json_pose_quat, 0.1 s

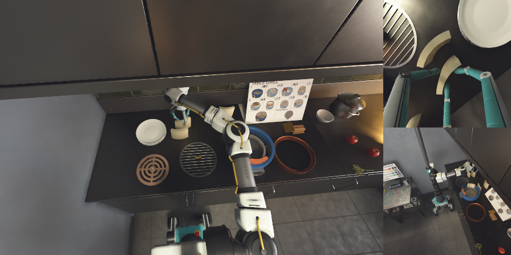R 720 -14 990, 0 0 -100, 97 24 0, 43, tips 0 -29 199, 24 14 199, -24 14 199. Base. Head -6 56. Camera 89 -11 1853, 55 -5 -83, -10 -100 0
{"arm": {"position": [0.720, -0.014, 0.990], "rotation": [0.000, 0.616, 0.788, -0.001], "gripper": 0.043, "thumb": [0.000, -0.029, 0.199], "index": [0.024, 0.014, 0.199], "middle": [-0.024, 0.014, 0.199]}, "base": [0.000, 0.000, 0.000], "head": [-0.100, 0.980]}

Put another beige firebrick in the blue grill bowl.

{"arm": {"position": [0.720, -0.015, 0.990], "gripper": 0.042, "thumb": [0.000, -0.026, 0.199], "index": [0.022, 0.013, 0.199], "middle": [-0.022, 0.013, 0.199]}, "head": [-0.098, 0.978]}
